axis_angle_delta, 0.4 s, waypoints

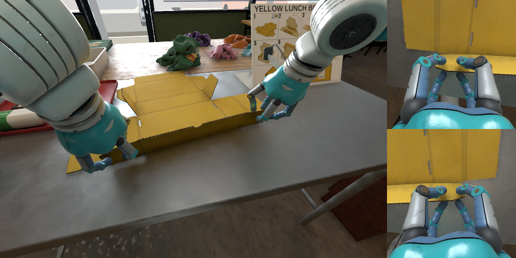R 478 -178 63, 31 13 -94, -42 -87 -25, 27, tips 0 -21 122, 20 0 122, 0 19 121, -20 0 122. L 349 154 65, 32 12 -94, 90 -36 26, 31, tips 0 22 122, 22 0 122, 0 -23 123, -23 0 122. Base. Head 0 42. Camera 160 0 291, 74 0 -67, 0 -100 0

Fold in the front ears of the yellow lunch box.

right position: 0.4 0.2 -1.5; rotation: -0.34 0.38 0.86 0.6; gripper: 2.8; thumb: 0.0 -0.1 0.1; index: 0.1 0.0 0.2; middle: 0.0 0.2 0.2; ring: -0.1 0.0 0.2
left position: 0.5 0.3 -1.4; rotation: 0.56 0.35 -0.75 0.8; gripper: 2.8; thumb: 0.0 -0.2 0.0; index: -0.4 0.0 0.0; middle: 0.0 0.3 0.0; ring: 0.4 0.0 0.0
base: 0.0 0.0 0.0
